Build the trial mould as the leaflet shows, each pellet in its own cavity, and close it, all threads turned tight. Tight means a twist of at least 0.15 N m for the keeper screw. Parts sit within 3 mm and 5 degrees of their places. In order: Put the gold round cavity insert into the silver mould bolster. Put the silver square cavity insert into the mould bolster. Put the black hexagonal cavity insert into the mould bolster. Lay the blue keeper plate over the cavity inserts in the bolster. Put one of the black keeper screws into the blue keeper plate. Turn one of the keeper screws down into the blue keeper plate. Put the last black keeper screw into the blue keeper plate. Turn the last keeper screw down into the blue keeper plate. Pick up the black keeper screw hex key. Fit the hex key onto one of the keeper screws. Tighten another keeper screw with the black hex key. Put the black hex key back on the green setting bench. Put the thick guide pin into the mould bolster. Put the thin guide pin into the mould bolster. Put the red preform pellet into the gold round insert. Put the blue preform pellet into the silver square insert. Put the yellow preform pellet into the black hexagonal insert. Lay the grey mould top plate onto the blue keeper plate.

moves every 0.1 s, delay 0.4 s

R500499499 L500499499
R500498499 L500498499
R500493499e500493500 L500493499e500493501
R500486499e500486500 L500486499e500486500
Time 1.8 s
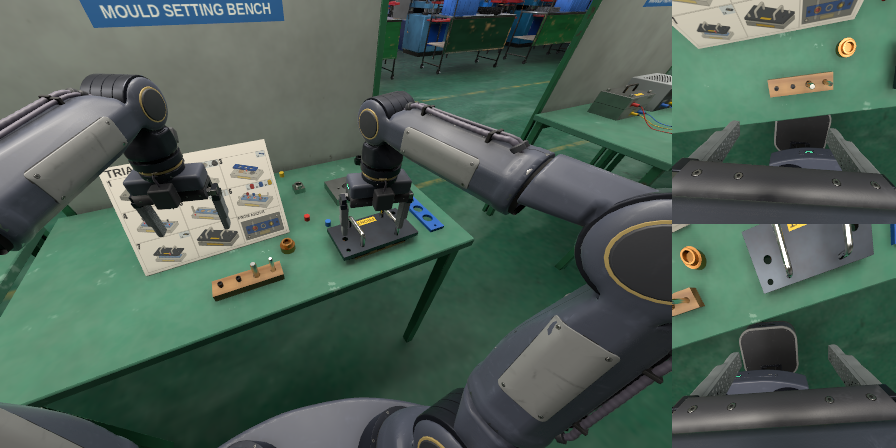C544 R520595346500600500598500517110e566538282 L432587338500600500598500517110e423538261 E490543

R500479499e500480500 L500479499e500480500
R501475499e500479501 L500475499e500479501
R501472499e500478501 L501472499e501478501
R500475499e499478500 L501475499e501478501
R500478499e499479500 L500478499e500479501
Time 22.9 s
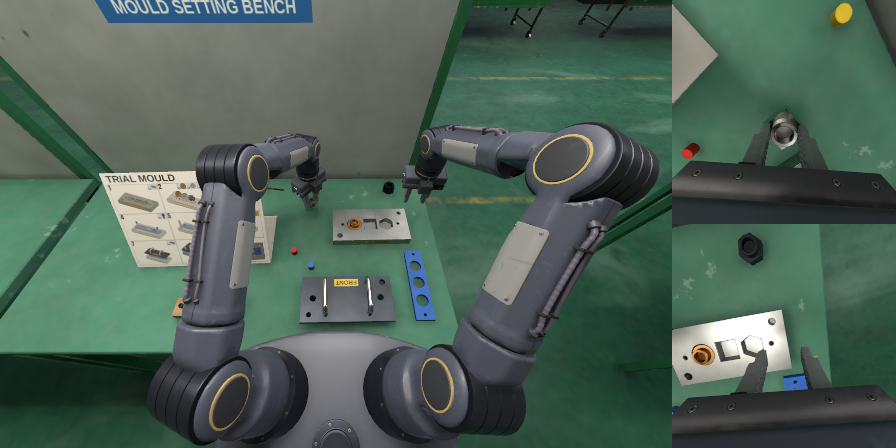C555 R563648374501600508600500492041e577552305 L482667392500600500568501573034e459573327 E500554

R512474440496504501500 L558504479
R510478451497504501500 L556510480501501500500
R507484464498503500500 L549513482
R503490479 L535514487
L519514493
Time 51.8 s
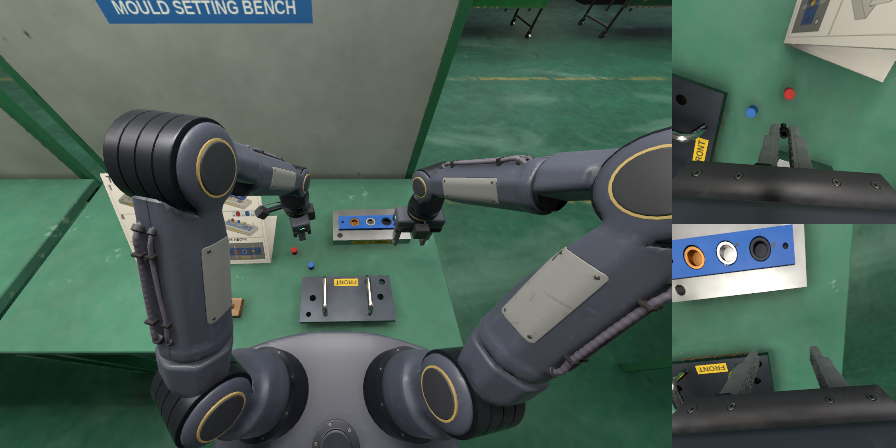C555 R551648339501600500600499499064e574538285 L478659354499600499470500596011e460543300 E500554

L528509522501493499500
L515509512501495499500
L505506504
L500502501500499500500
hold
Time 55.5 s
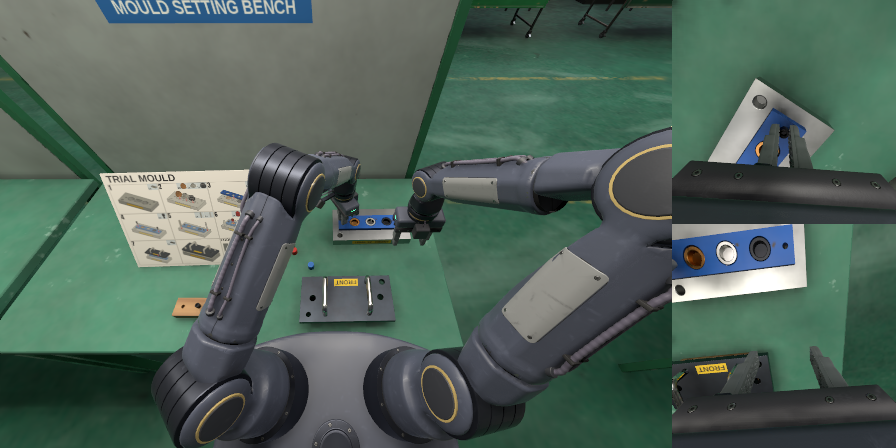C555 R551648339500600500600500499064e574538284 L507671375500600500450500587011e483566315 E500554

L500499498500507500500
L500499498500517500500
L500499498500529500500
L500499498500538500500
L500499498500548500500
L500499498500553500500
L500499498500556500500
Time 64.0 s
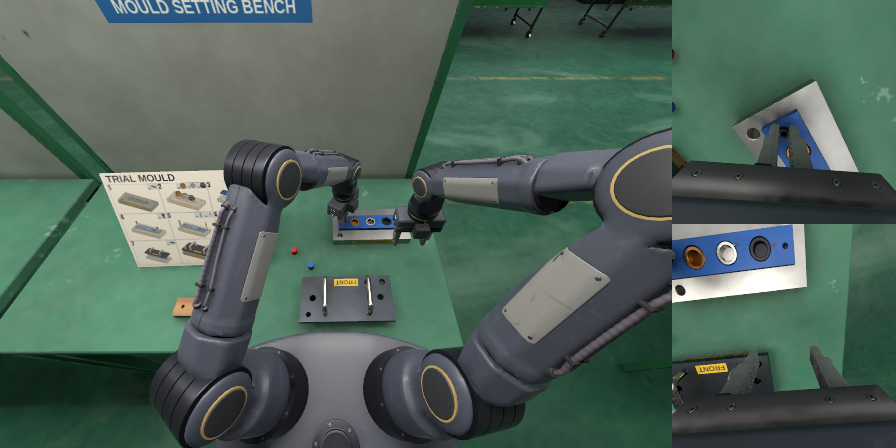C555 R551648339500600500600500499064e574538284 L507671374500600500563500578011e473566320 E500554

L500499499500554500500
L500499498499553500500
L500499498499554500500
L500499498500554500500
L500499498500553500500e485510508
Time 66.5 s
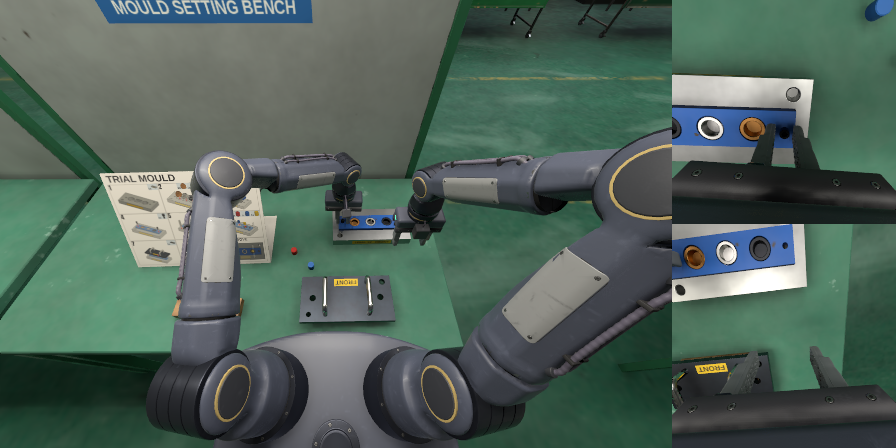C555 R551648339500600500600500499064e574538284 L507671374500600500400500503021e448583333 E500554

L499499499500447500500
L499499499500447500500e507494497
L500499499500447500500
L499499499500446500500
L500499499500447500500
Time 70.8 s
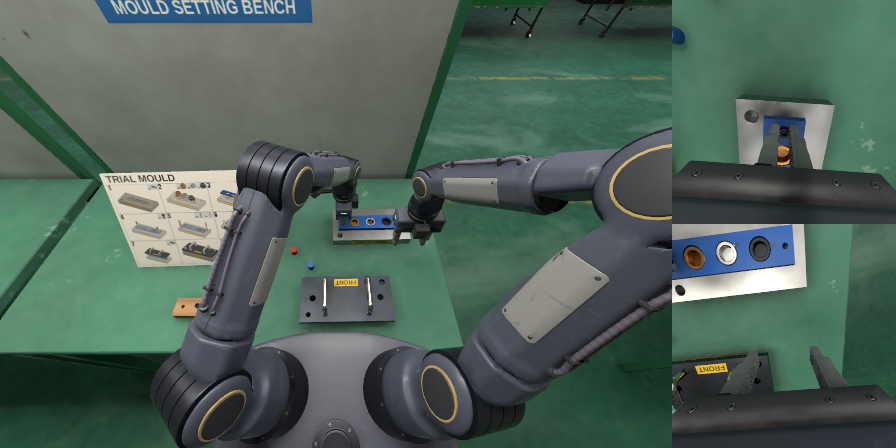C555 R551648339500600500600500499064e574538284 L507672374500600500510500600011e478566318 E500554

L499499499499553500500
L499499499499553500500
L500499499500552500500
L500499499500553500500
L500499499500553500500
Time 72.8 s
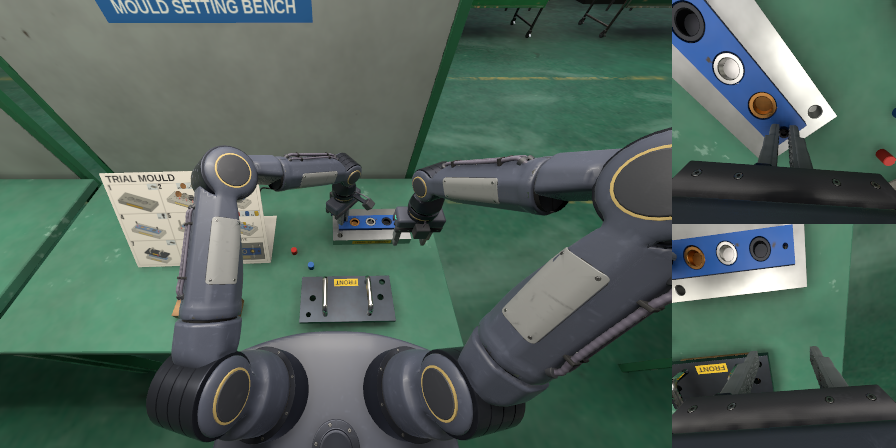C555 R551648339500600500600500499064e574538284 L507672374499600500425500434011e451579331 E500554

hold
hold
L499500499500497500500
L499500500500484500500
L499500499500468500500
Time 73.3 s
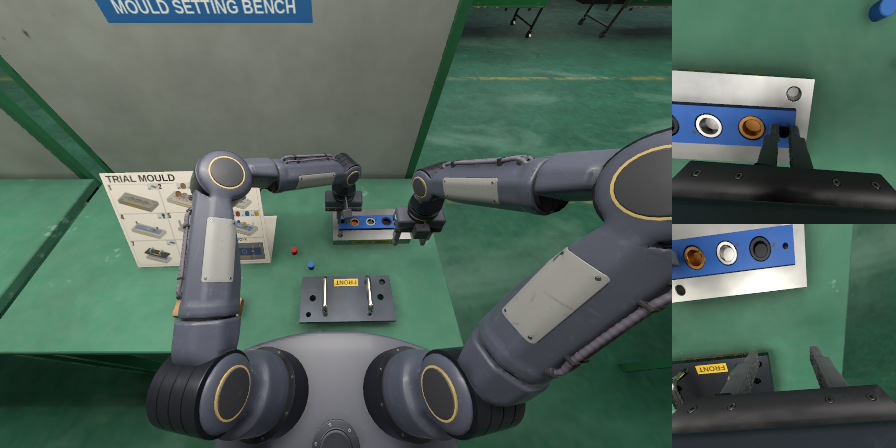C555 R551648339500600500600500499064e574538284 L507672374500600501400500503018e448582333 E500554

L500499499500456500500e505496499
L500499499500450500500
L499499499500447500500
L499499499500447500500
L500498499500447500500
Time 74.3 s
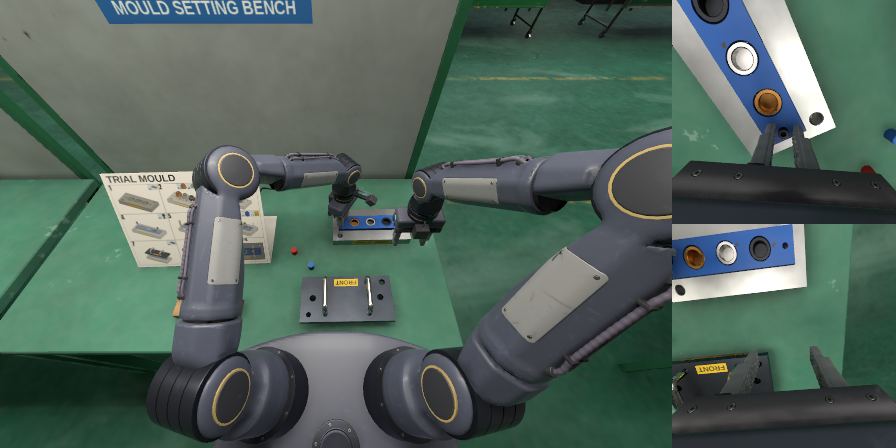C555 R551648339500600500600500499064e574538285 L507672374500600500457499410021e453577331 E500554

L499499499500447500500
L500499499500446500500
L500499499500446500500
L500499499500447500500
L499499499500446500500
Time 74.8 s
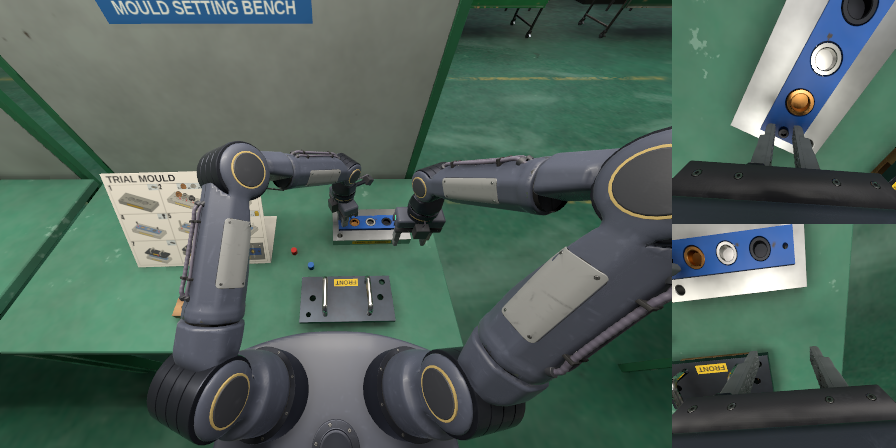C555 R551648339500600500600500499064e574538285 L507672374500600499550499413021e458573328 E500554

L499499499500446500500
L499499499500447500500
L500499499500446500500
L500499499500447500500e513498495
L499499499500447500500
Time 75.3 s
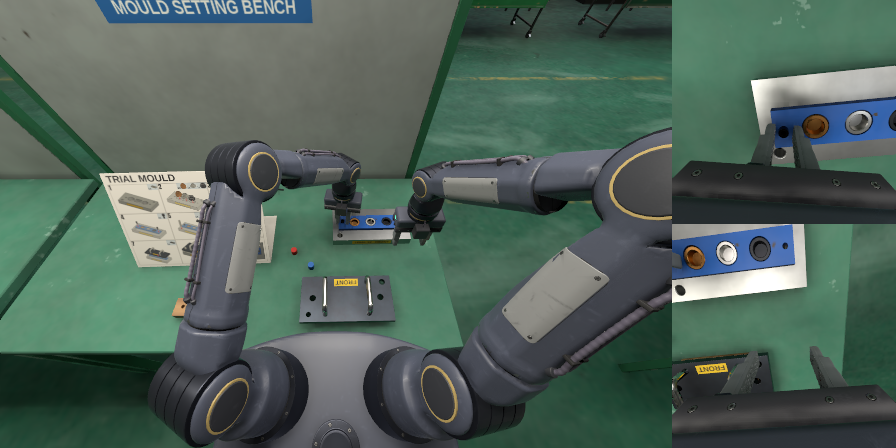C555 R551648339500600500600500499064e574538284 L507672374500600499600500493021e465569324 E500554

L499500499500447500500
L499500499500447500500
L499499499500447500500
L499498499500447500500
L500499499500452500500
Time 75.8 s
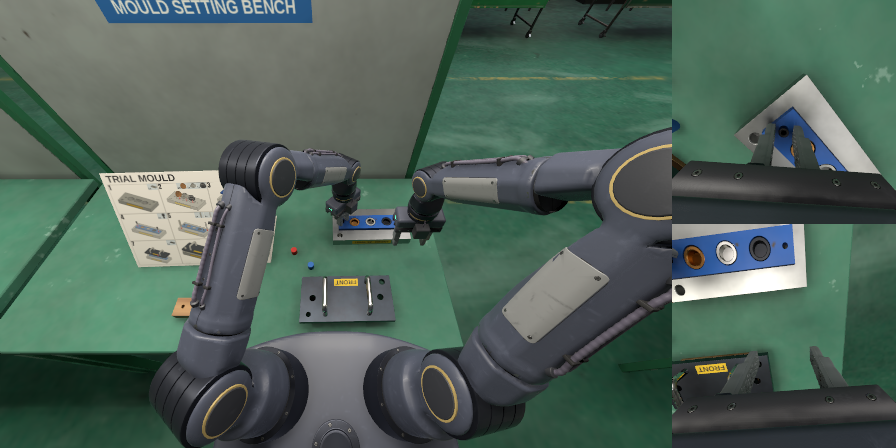C555 R551648339500600500600500499064e574538284 L507671375501600500562500578021e472567321 E500554

L500500499500460500500
L499500499500475500500
hold
hold
L499499499500500500479
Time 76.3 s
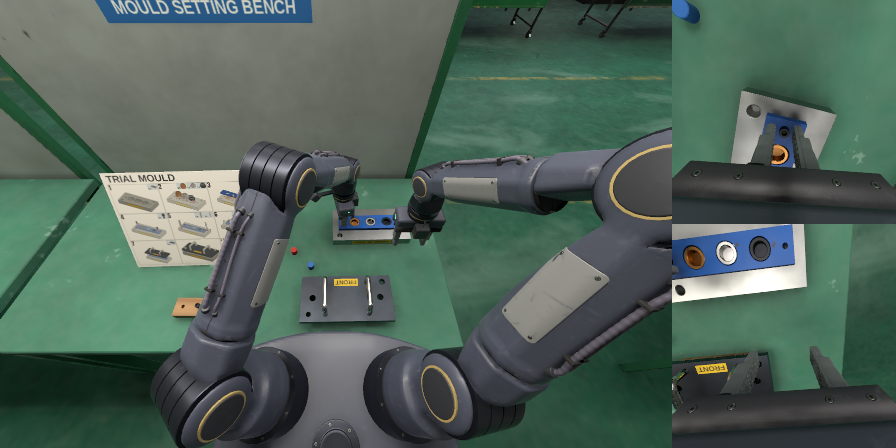C555 R551648339500600500600500499064e574538284 L507671375501600500474500597021e481566317 E500554

hold
hold
hold
hold
hold
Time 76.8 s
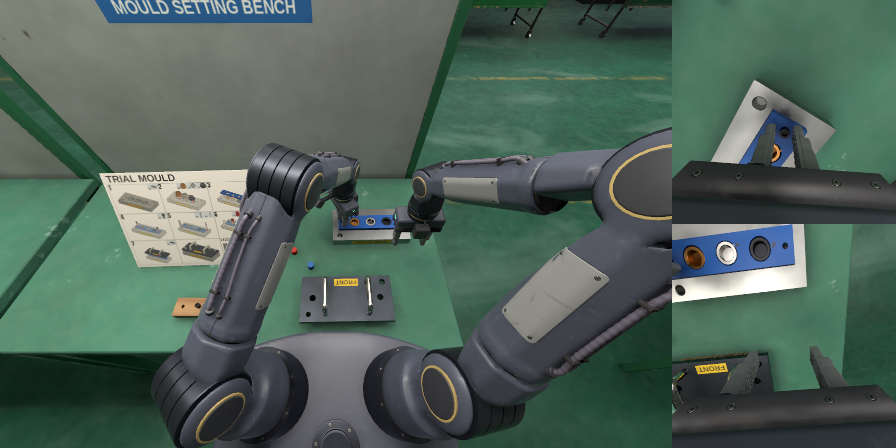C555 R551648339500600500600500499064e574538284 L507672374500600500453500588021e483566316 E500554

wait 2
L500499499500516500500
L500499499500533500500
L500499499500545500500e484501508
L500499499500550500500
L500499499500552499500
L500499499500554499500
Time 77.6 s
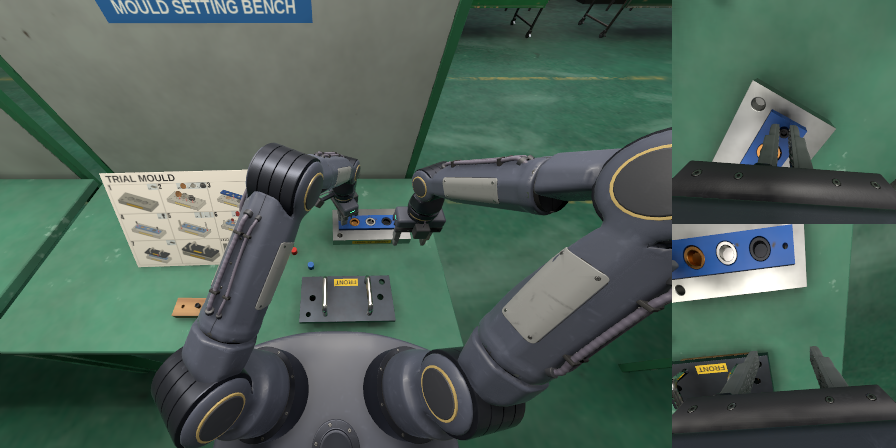C555 R551648339500600500600500499064e574538284 L507672375500600500461500592011e482566316 E500554

L500499498500553500500
L500499498500553500500
L500499498500553499500
L500499498499553499500
L500499498499553500500
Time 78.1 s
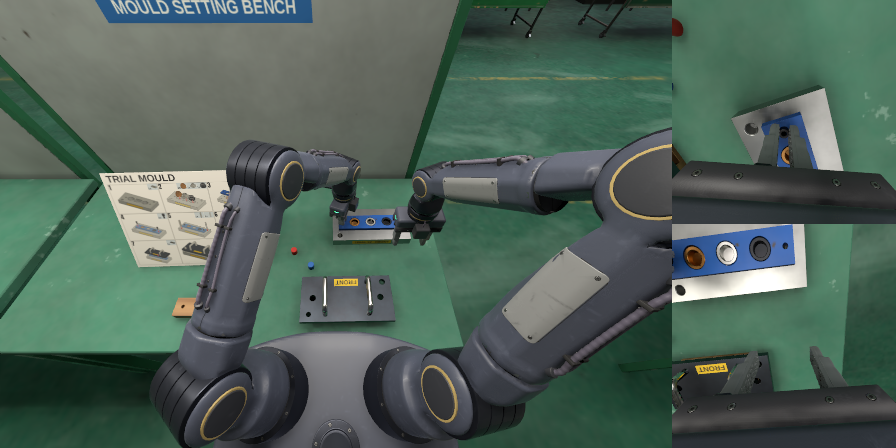C555 R551648339500600500600500499064e574538284 L507672375500600500548500588011e474567320 E500554

L500499498500554500500
L500499498500553500500
L500499498500552500500e484509509
L500499498500553500500
L500499498499553500500
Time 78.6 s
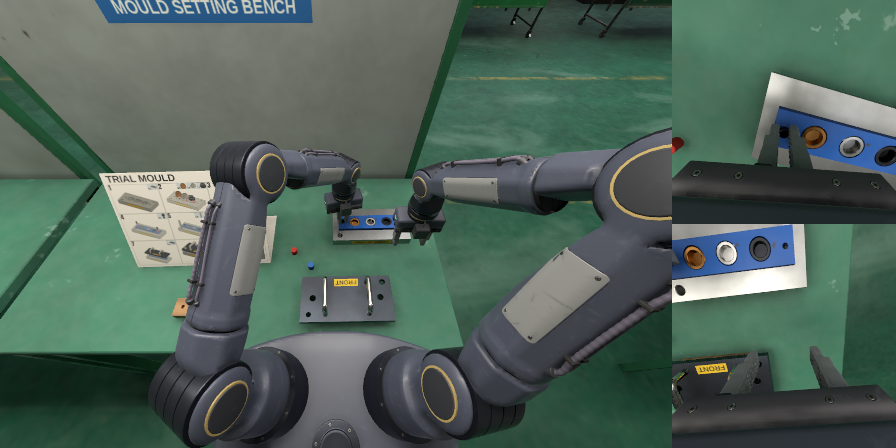C555 R551648339500600500600500499064e574538284 L507672374500600500599500511011e467568324 E500554

L500499498499553500500
L500499498500553500500
L500499498500554499500
L500499498499554499500
L500499498499553500500
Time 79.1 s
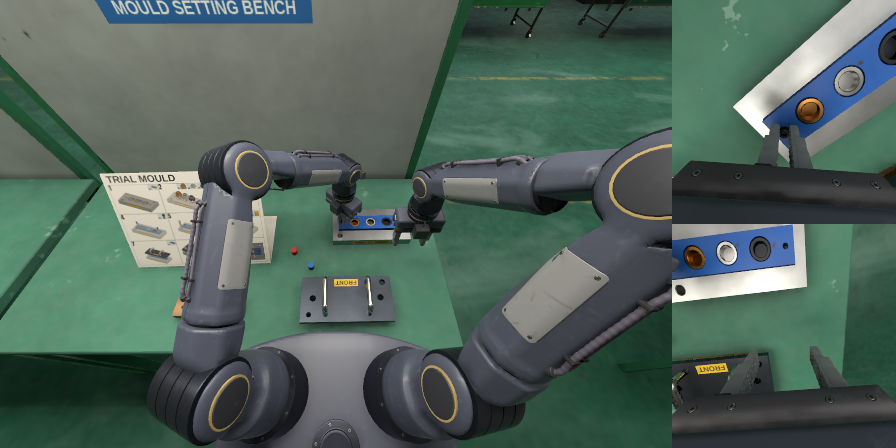C555 R551648339500600500600500499064e574538284 L507672374499600500565500424011e459572327 E500554

L500499498500554500500
L500499499500554500500
L500499499500553500500
L500499499500553500500
L500499499500552500500e490513505
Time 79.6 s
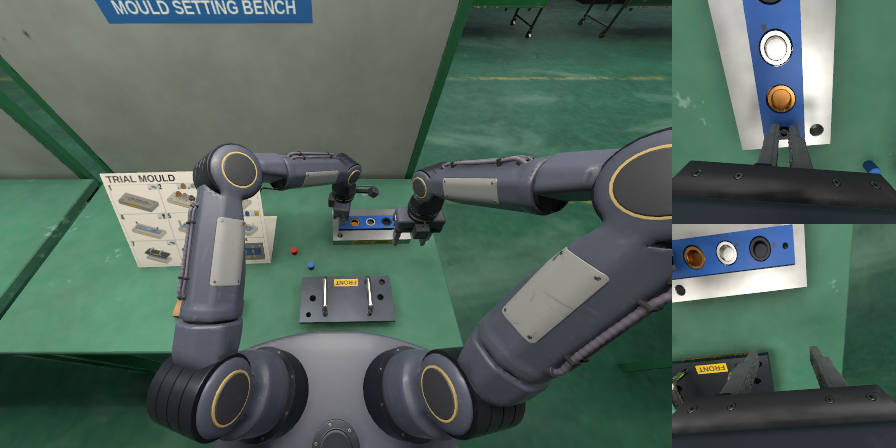C555 R551648339500600500600500499064e574538284 L507672374500600500475500403011e454577330 E500554

L500499499500548500500
L500499499499540500510
L500499499500524500500
L500499499500509499500
hold
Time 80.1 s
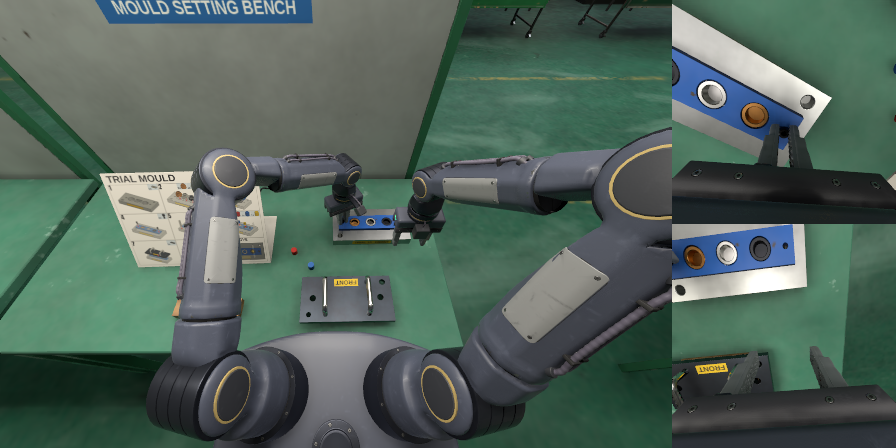C555 R551648339500600500600500499064e574538284 L507672374499600500409500458011e449581332 E500554

L499500499
hold
L499500499500497500500
L499499499500483500500
L500499499500467500500
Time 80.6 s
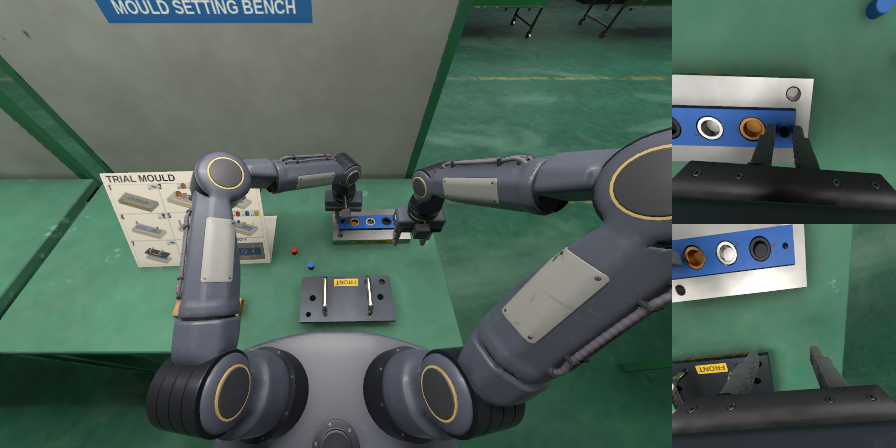C555 R551648339500600500600500499064e574538284 L507672375500600500400500504021e447583333 E500554

L500499499500455501500
L499499499500449500500
L499499499500447500500
L499499499500444500500e508493497
L500499498500445500500
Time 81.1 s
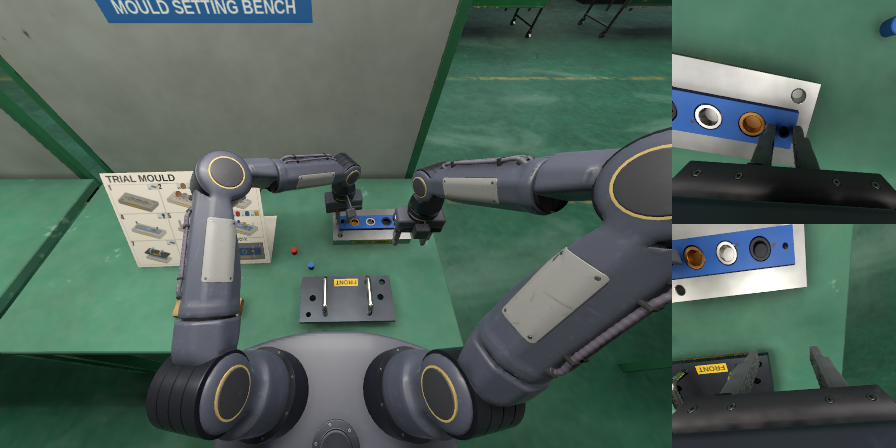C555 R551648339500600500600500499064e574538284 L507672375500600500402500480021e448582332 E500554

L500499499500446500500
L500499499500446500500
L500499499500445500500
L499499499500444500500
L499499499500445500500
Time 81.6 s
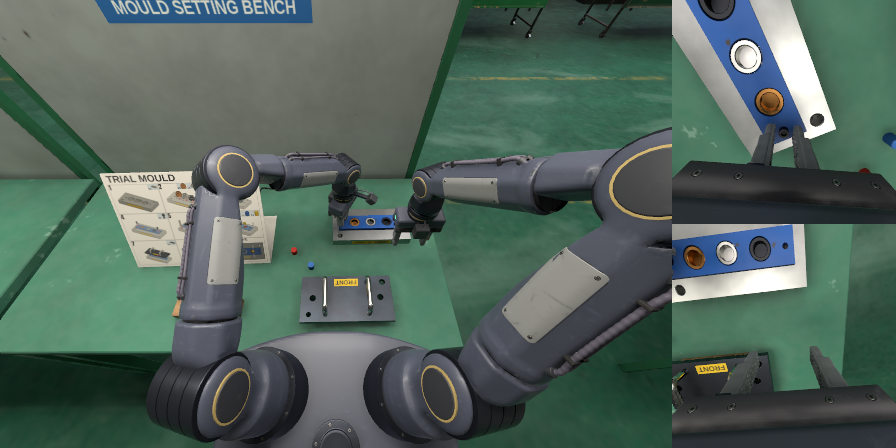C555 R551648339500600500600500499064e574538284 L507672374500600500461500408021e453577330 E500554

L499499499500446500500e510495496
L500499499500445500500
L500499499500446500500
L500499499500445500500
L499499499500444500500
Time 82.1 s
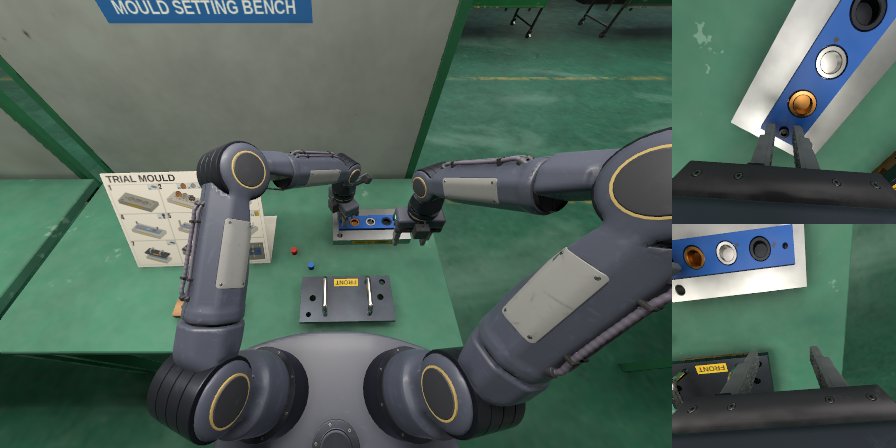C555 R551648339500600500600500499064e574538284 L507672375500600500555500417021e459573328 E500554

L499500499500445500500
L499500499500446500500
L500500499500446500500
L500499499500451500500
L500499499500458500500e509498496
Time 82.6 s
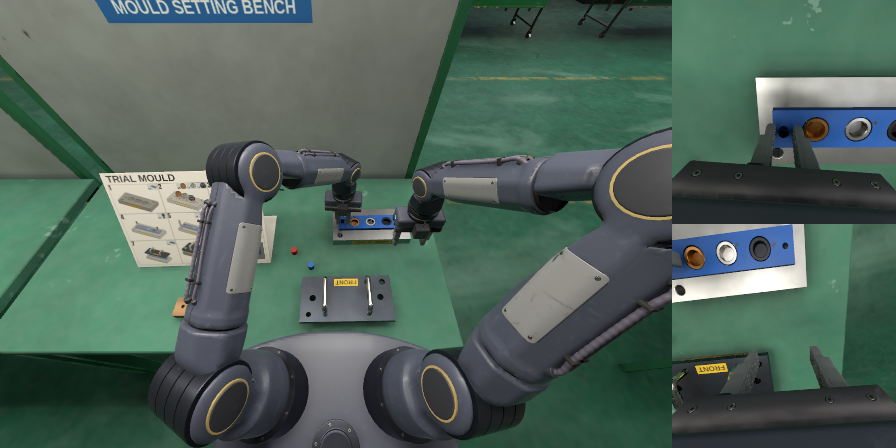C555 R551648339500600500600500499064e574538284 L507672375500600500600500503021e466569324 E500554

L499499499500475500500
hold
hold
L499499499500501500479
hold
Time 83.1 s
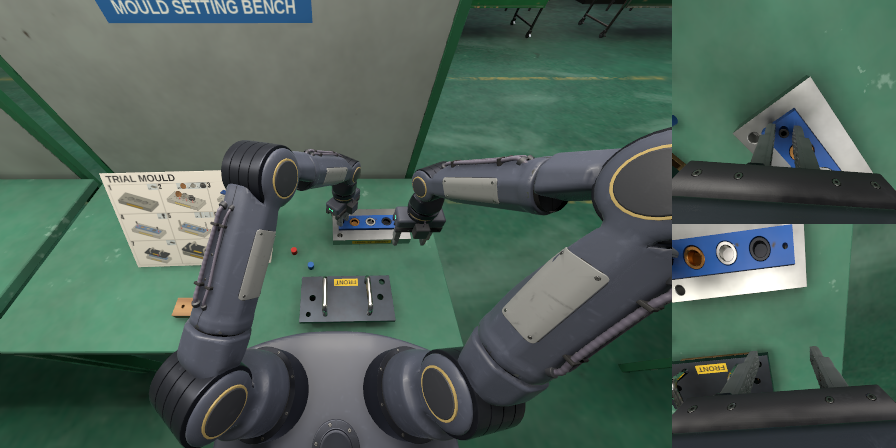C555 R551648339500600500600500499064e574538284 L507672375500600500560500580021e473567321 E500554

hold
hold
hold
hold
hold
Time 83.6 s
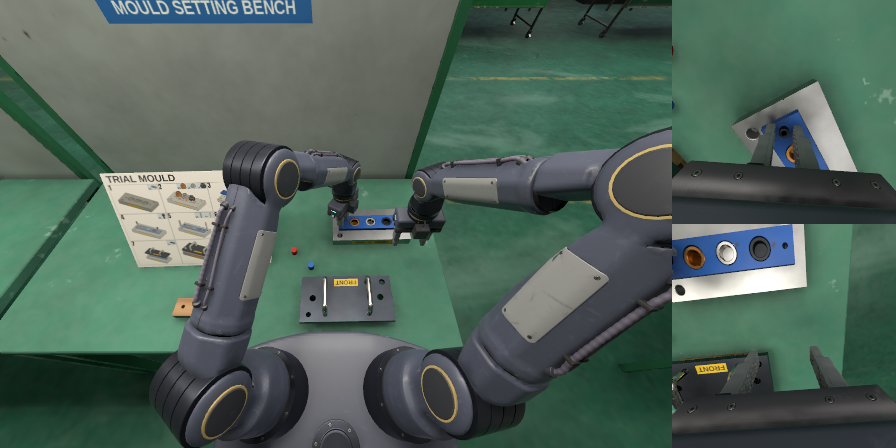C555 R551648339500600500600500499064e574538284 L507672374500600499554500584021e473567321 E500554

hold
L499499499501517500500
L499499499501535500500
L499499499500547500500
L499499499500552500500
L499499499500556500500
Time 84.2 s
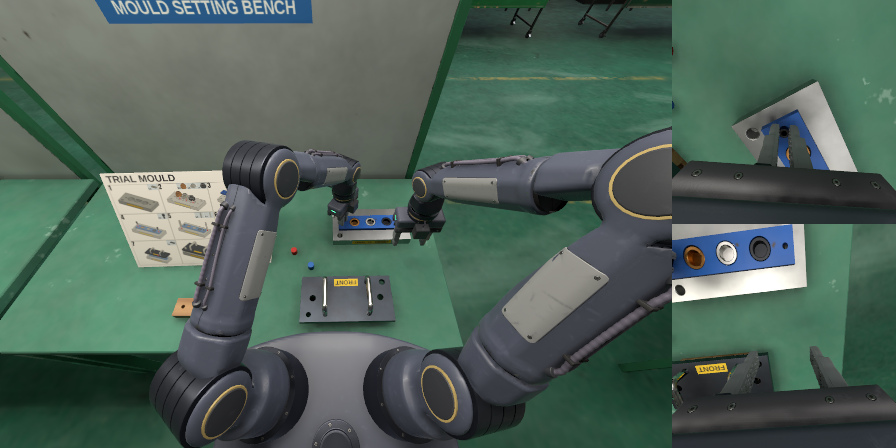C555 R551648339500600500600500499064e574538284 L507672374500600500556500583011e473567321 E500554

L500499499500555500500
L500499499500556500500
L500499499500556500500
L500499499500555500500
L500499499500556500500e484511508
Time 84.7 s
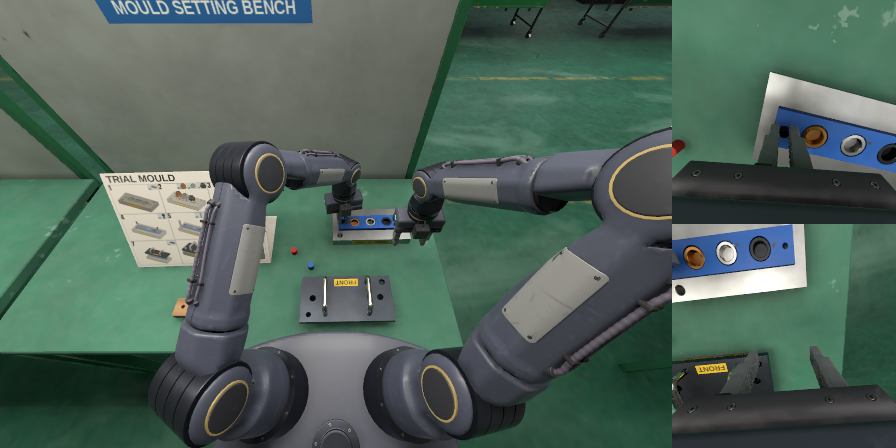C555 R551648339500600500600500499064e574538284 L507672374500600500600500507011e467569324 E500554

L500499499499555500500
L500499499499556500500
L500499499500556499500
L500499499500556499500
L500499499500557499500
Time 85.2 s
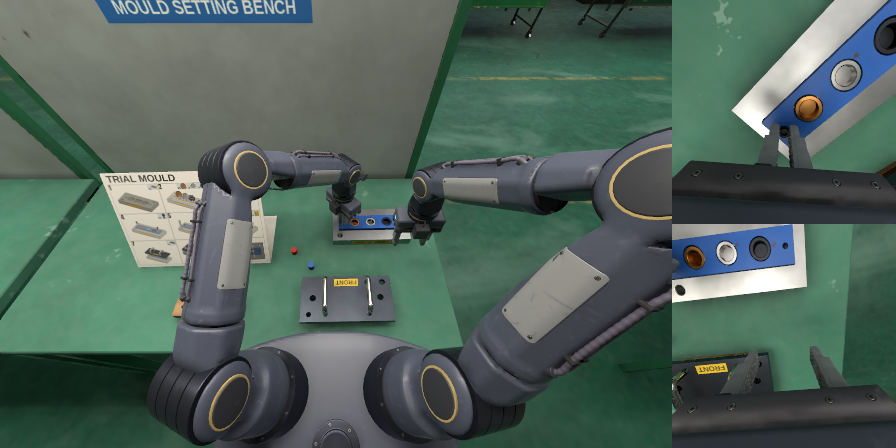C555 R551648339500600500600500499064e574538284 L507672374499600500558500419011e459572327 E500554

L500499499500557500500
L500499498500556500500
L500499498500555500500
L500499498500551500500
L500499498500544500500
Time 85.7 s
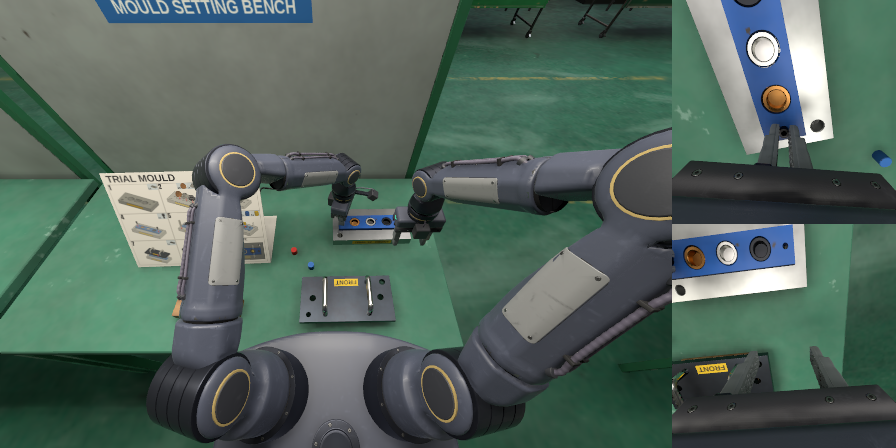C555 R551648339500600500600500499064e574538284 L507672375500600500461500408011e453577330 E500554

L500499498500526500500
L500499498499510500500e496506502
hold
hold
L500499498500500500510
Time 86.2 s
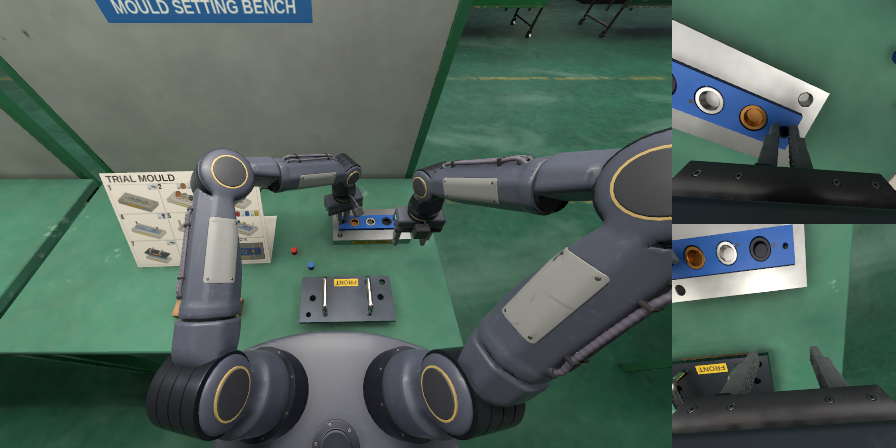C555 R551648339500600500600500499064e574538284 L507672375500600501404500471011e449581332 E500554

hold
hold
hold
L499498499500499500503
L498492498
L495484496500497500500
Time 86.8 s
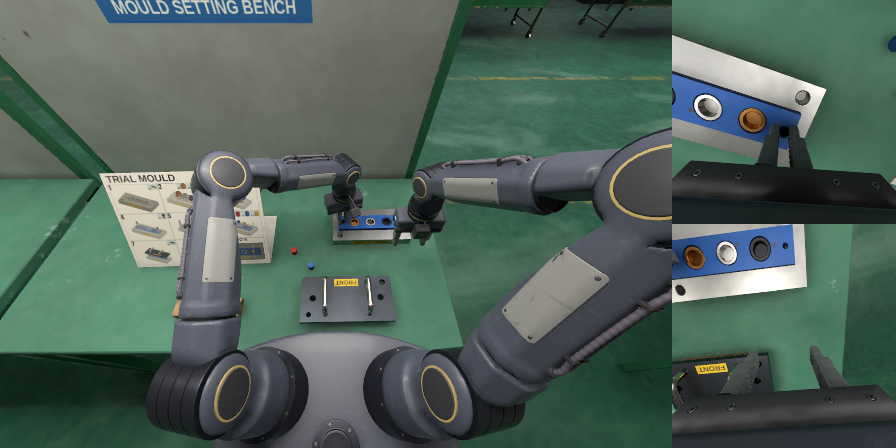C555 R551648339500600500600500499064e574538284 L507672375500600500403500475015e448582332 E500554

L484482488500492500500
L471484480500486500500
L458485471500479500500
L449485464500474500500
L444486460500473500500
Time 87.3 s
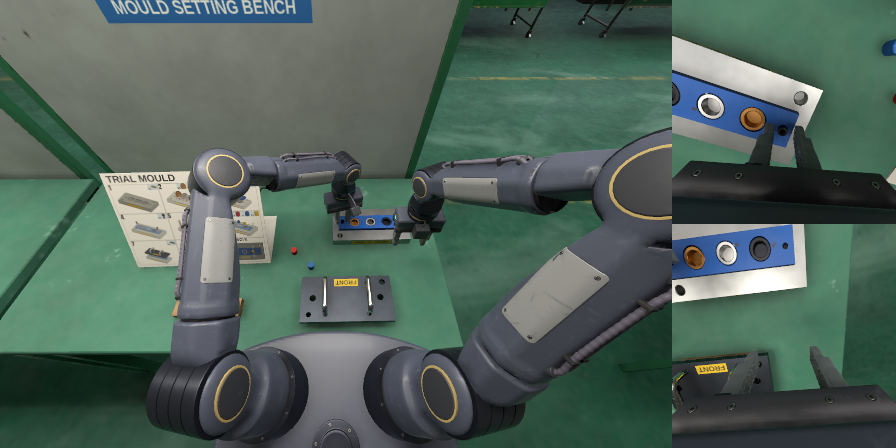C555 R551648339500600500600500499064e574538284 L506669374500600500404500473024e447580332 E500554

L444487460500473499500
L444488462499473500500
L443488462499473500500
L442488462499473500500
L442489463500474500500
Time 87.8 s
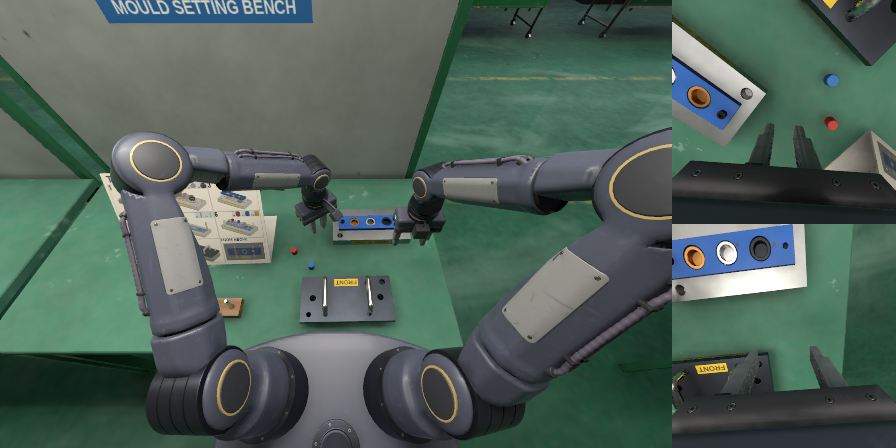C555 R551648339500600500600500499064e574538284 L485661359500600501421500439024e430563319 E500554

L441490464500475500500
L440491465499476500500
L440494465499476500500
L441498465499476501500
L444505464500475501500
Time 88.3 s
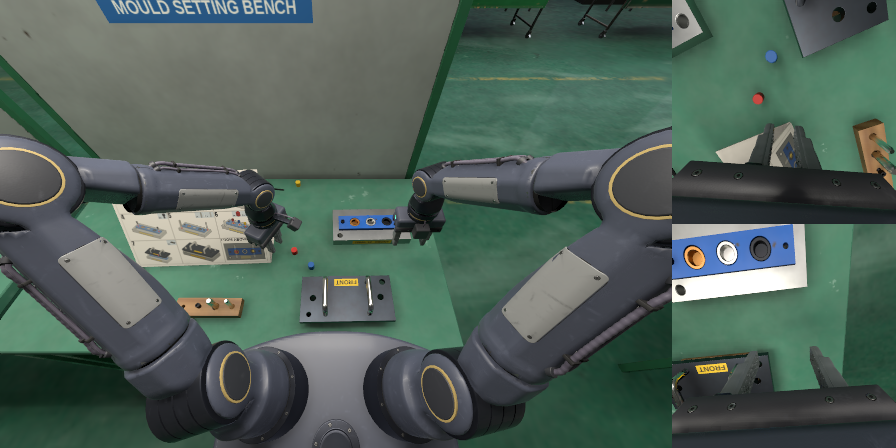C555 R551648339500600500600500499064e574538285 L455655340500600501459501409024e415547293 E500554

L447512464500474500500
L453521463500472500500
L462527465500472501500
L473525471500475501500
L483518480500481500500
